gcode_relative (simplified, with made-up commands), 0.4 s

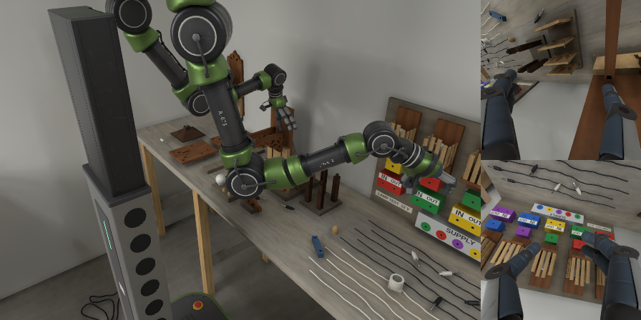R 539 -581 1155, 60 -6 -79, -22 95 -24, 63, tips 0 -41 145, 12 39 146, -12 39 146. L 650 105 1053, 5 -46 -89, 34 84 -42, 126, tips 0 75 145, 12 -74 146, -12 -74 146. Base. Camera -332 -938 1711, 50 71 -50, 81 -59 -3

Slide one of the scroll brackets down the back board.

T1 G91 G1 X-0.9 Y0.0 Z0.5 A0.0 B0.0 C0.0 S63.2
T2 G91 G1 X-2.6 Y1.0 Z-38.5
